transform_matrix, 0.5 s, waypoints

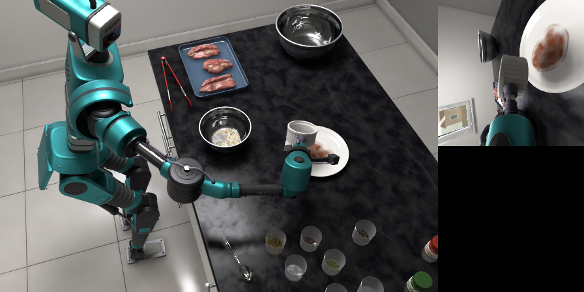R 578 -363 119, 46 78 -43, 10 -52 -85, 0. Camera 156 -1026 1105, 15 58 -80, 96 -28 -2
matrix: 0.883 0.095 0.459 0.578 -0.349 -0.523 0.778 -0.363 0.314 -0.847 -0.429 0.119; gripper: 0.000

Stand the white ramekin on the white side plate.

matrix: 0.758 0.084 0.647 0.618 -0.561 -0.422 0.712 -0.382 0.333 -0.903 -0.273 0.084
